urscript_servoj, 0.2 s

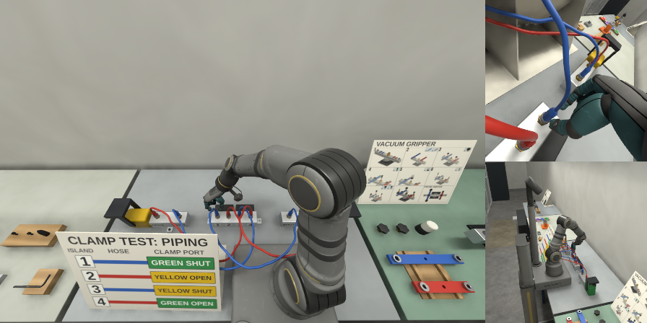R joints -13 16 19 121 41 46 -93, 298 261 105, -16 -10 -98, -13 99 -7, 10, tips 14 23 104, 14 55 105, 6 37 58. Torso joints 580. Base. Camera 18 159 700, 66 0 -75, -1 -100 0
servoj([-0.2243, 0.2819, 0.3345, 2.1045, 0.7169, 0.8050, -1.6157])
rq_move(222)
set_thumb([0.014, 0.023, 0.104])
set_index([0.014, 0.055, 0.105])
set_middle([0.006, 0.037, 0.058])
set_torso([0.580])
set_base([0.000, 0.000, 0.0000])

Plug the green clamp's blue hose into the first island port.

servoj([-0.2243, 0.2831, 0.3194, 2.0301, 0.6762, 0.8697, -1.5651])
rq_move(207)
set_thumb([0.012, 0.020, 0.104])
set_index([0.013, 0.059, 0.105])
set_middle([0.005, 0.037, 0.061])
